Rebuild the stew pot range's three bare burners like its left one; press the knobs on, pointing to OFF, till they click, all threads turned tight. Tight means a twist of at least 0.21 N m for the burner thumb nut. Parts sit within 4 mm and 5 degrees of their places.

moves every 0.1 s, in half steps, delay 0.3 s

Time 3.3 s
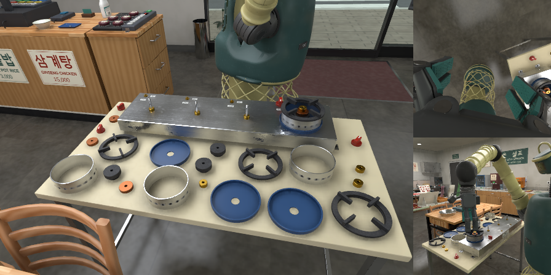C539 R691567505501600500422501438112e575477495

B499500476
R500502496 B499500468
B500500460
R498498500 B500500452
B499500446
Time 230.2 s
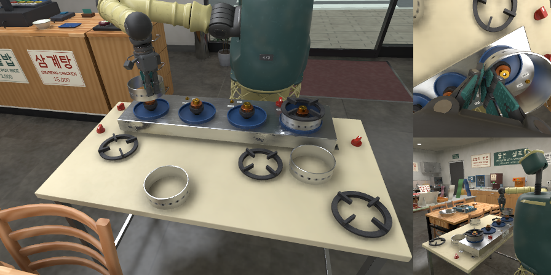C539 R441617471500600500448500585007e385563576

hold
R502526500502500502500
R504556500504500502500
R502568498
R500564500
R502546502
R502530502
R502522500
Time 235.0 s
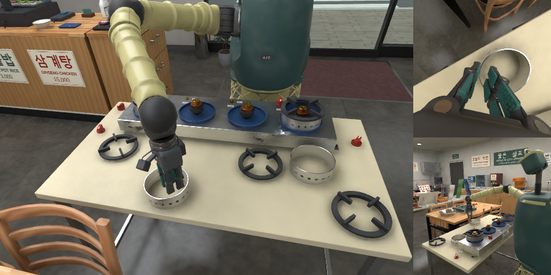C539 R466640373500600501448499585019e430553483

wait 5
R500500500
hold
hold
hold
R502526502
R504550502
R504558500e499528492
R502550500e497528494
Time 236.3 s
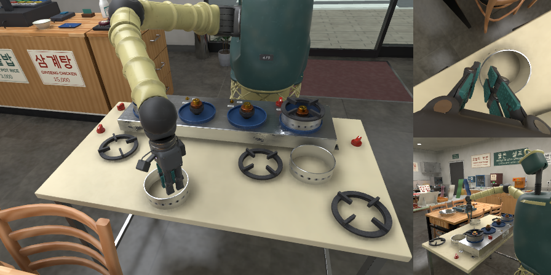C539 R466640373500600500448500585019e430553483

R500540502498500500500
R500532502
R500518500
hold
hold
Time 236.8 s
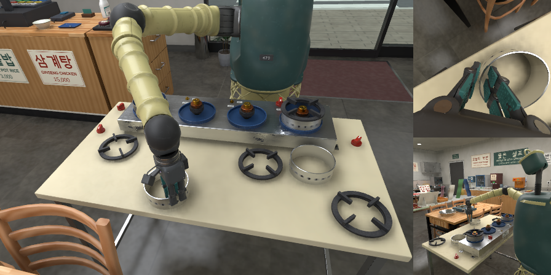C539 R467653373500600500448500585019e430559481

R502498502500500500481
hold
hold
hold
R500498500
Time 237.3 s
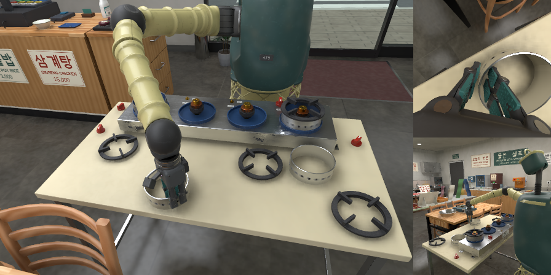C539 R467656374500600500448500585016e430560481

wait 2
R500472504
R503446512e492472515
R510426533e481460530
R514422555e473452543
R518426570e468450552
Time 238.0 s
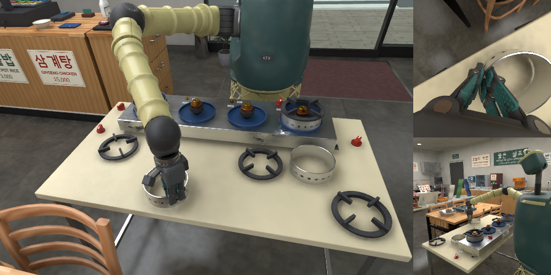C539 R466652374500600500448500585007e430559482

R522436582e466452556
R522448590e466458558
R523454594e466464558
R525460596e468470558
R525462596e470474558
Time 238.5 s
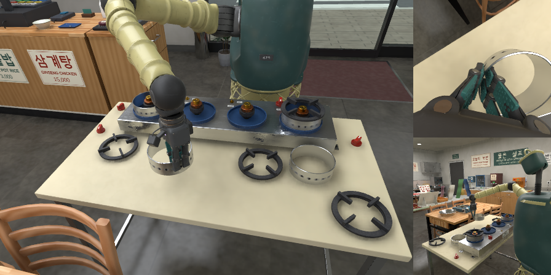C539 R471633391500600498448501585007e422546494

R525464596e470476558
R525464596e472478558
R525466598e474480557
R525466598e476482557
R525466598e478484557
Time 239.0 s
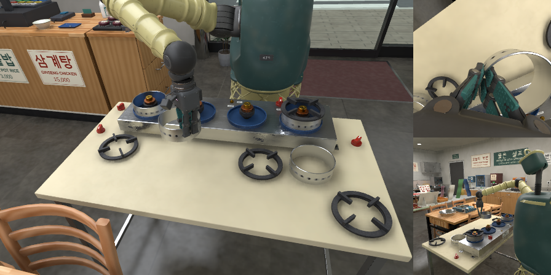C539 R478623418500600498448501585007e413538512

R525468598e480488555
R525476594e482492550
R522486588e483496544
R518500572e488500532
R514512553e492504517
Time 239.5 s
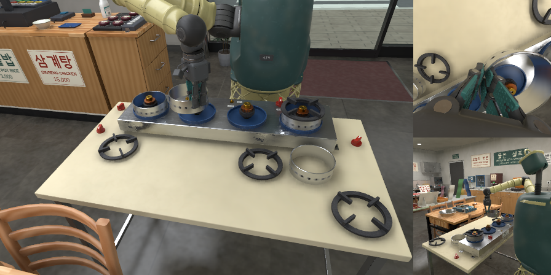C539 R485614444500600498448502585007e406533529

R509520529e494508505
R506518513
R502510504
hold
R500498500502500502500
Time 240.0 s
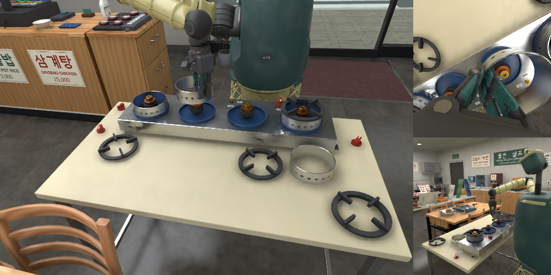C539 R489616459500600499448501585007e402534537

hold
hold
hold
hold
R504528500
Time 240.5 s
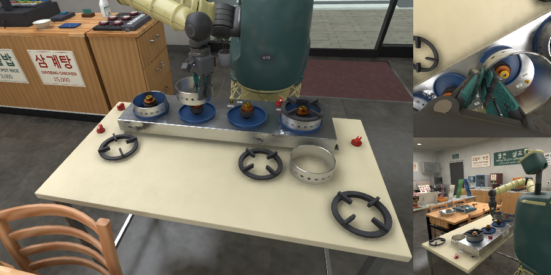C539 R489617459500600500448500585007e402534536

R504556502502500502500
R502568500e501522474
R502562500502500500500e497526476
R500546502e498518484
R500530502e499510490
R502524502e501508490
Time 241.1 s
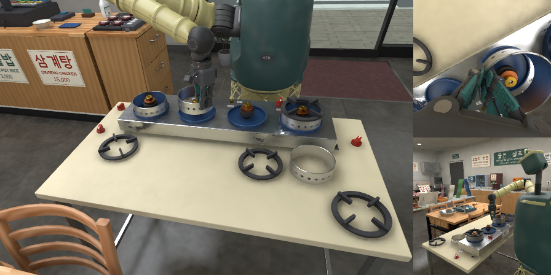C539 R490629459499600501448499585007e403536532

R502520502e501506492
R500512500e501506494
R500502500
hold
hold
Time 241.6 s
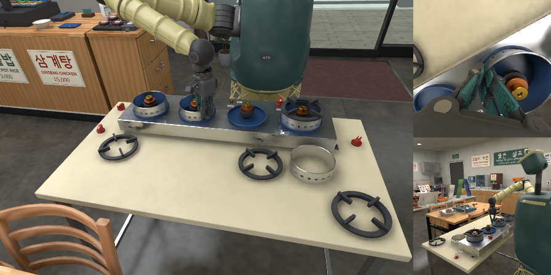C539 R490637459499600501448499585007e402540529

R500502500500500500512
hold
R502502500
R502500500
hold
hold
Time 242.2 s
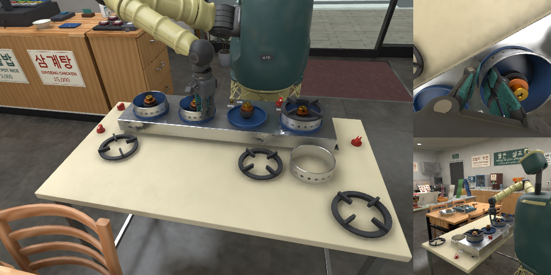C539 R490638459500600501448499585019e402540529

R500474500
R504452498
R517446490e516476496
R534456478e525474475
R558476459e545470440
R578490447e563470414
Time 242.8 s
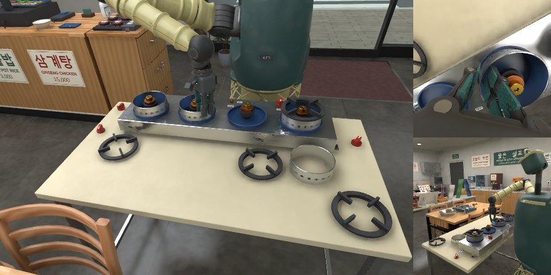C539 R490633459500600501448499585019e403538530

R588504442e570476407
R590508441e574484409
R588512442e574492411
R588514440e575496415
R588518442e575500421
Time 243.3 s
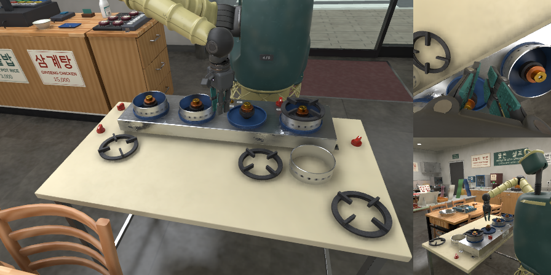C539 R507626447499600502448498585019e416530513

R588516442e578506425
R588516440496500498500e579508431
R588516442e579510434
R588514442e579516436
R588514442e582518440
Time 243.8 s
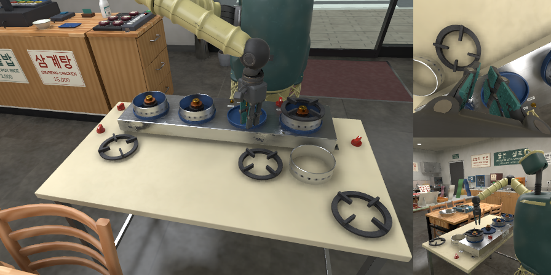C539 R531630431499600502448498585019e438529490

R586518440e584520444
R586516440e585522448
R588514440e585524452
R588516442e585528456
R582516444e582530460
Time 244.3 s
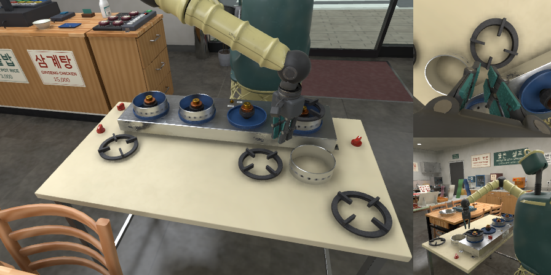C539 R555634414500600501448499585019e460533472

R577514449e575530467
R563510456e563524475
R550510466e550520482
R533506476e535514488
R520504486e519508494
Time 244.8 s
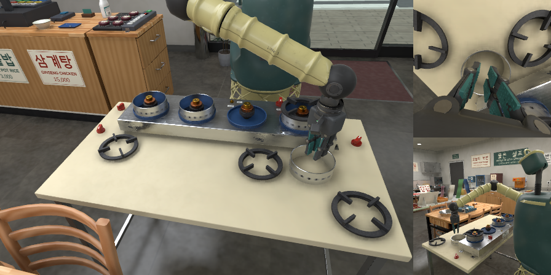C539 R578638398500600501448499585019e484541460

R509502491
hold
R500500500498500500500
hold
hold
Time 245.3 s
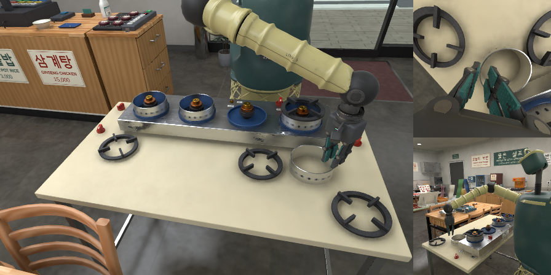C539 R586640392500600501448499585019e493545456

hold
R498526500
R498550500e501526492
R500554500e501532490
R502546498e501526492
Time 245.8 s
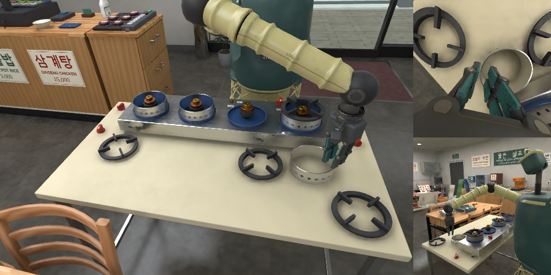C539 R586640392500600500448500585019e493545457

R500538502
R500532502
R500518500
hold
hold
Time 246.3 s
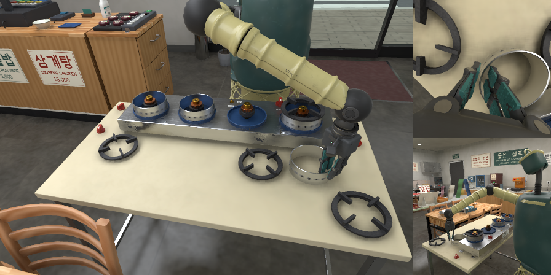C539 R586653392500600500448500585019e494552454

R500500500500500498481
R500500500
R500500500500500500500
hold
hold
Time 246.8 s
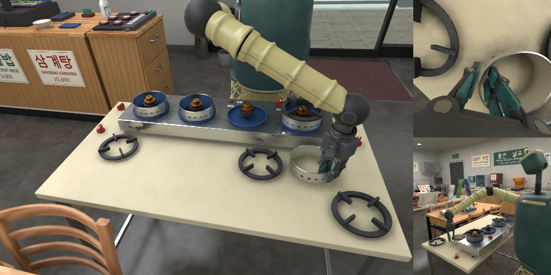C539 R586655392500600500448500585017e494553454

hold
R500470500
R498438500e491470511
R496410504e488458516
R497396506e488450519
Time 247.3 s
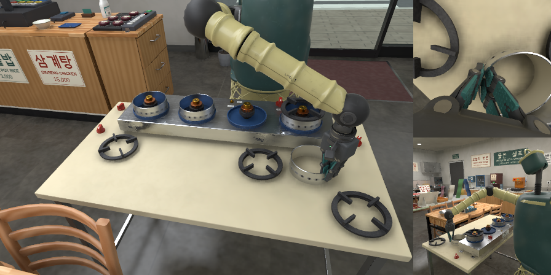C539 R586655392500600500448500585007e494553454

R495390509e487444524
R489392513e483444526
R480394520e473446529
R471404531e463448532
R461434545e452456534
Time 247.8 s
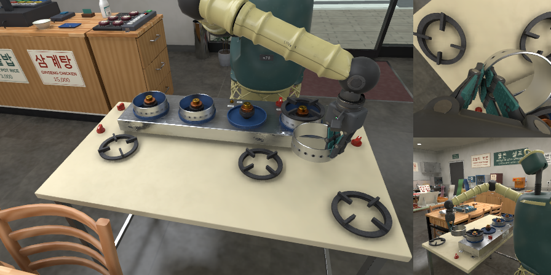C539 R585629393501600499448501585007e491540459

R450464556e442464535
R438488570e428472539
R431500579e420476543
R427506585e419482546
R427506585e419486548
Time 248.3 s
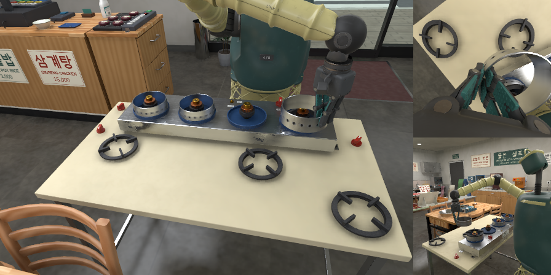C539 R574610405501600499448501585007e479527468

R427508583e421488549
R427508583e423490551
R429508581e428494553
R434510576e434498552
R445512563e445502543
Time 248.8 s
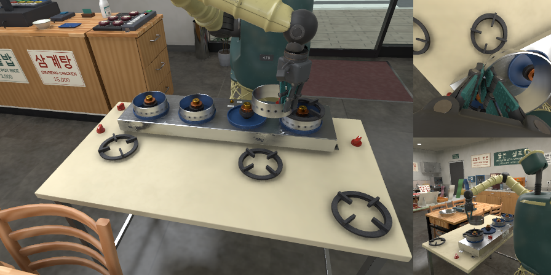C539 R555612428501600498448502585007e456521482

R457514549e459504531
R474514533
R484512520
R493506509
R498502502502500502500
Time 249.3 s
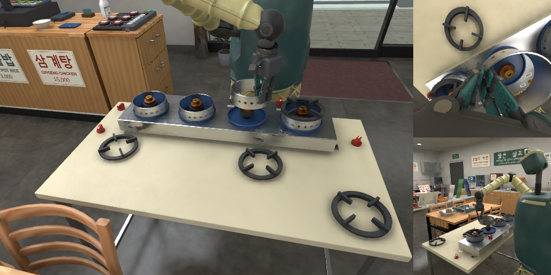C539 R540616446501600499448501585007e438521495

hold
hold
hold
hold
hold
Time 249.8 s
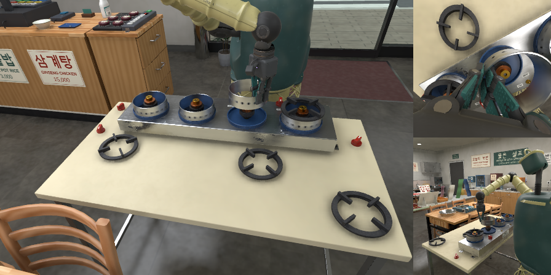C539 R539617447500600500448500585007e437521497

R500528502502500502500
R500556502e505524475
R502566500e505532471
R500562500502500500500e505528475
R500546502e506520481
R500530502e505514487
R500522500e503508492
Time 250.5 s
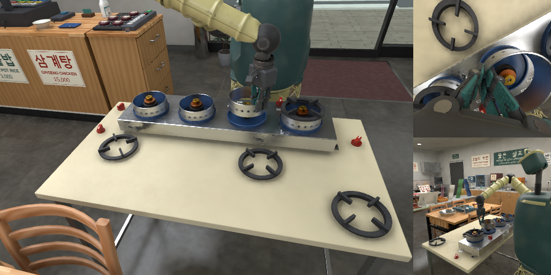C539 R539627447499600501448499585007e438525492

R500522500e507512489
hold
R500502502
hold
hold
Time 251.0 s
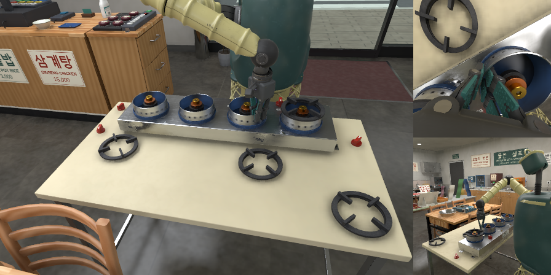C539 R539637447500600501448499585007e439529488

R502502500502500502512
hold
R500502500500500500500
hold
hold
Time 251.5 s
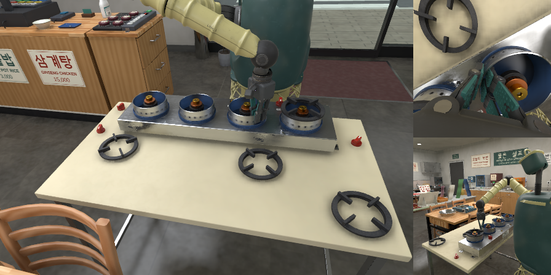C539 R539637448500600501448499585012e439529488

hold
R502474500
R502448498e496478519
R509442491500498500500e500480514
R517452476500494500540e514488498
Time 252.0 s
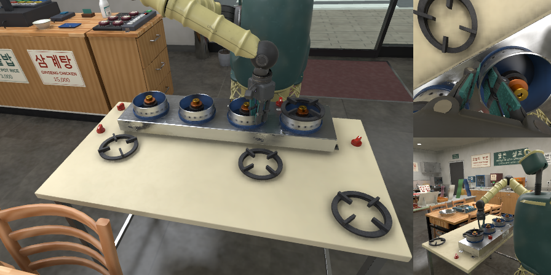C539 R539638448500600501448499585019e439530488

R536474447500486500540e535500472
R554496423500480500540e556514447
R562512412500478500539e567526436
R564520412500478500500e569532436
R562524412498478500500e568536440
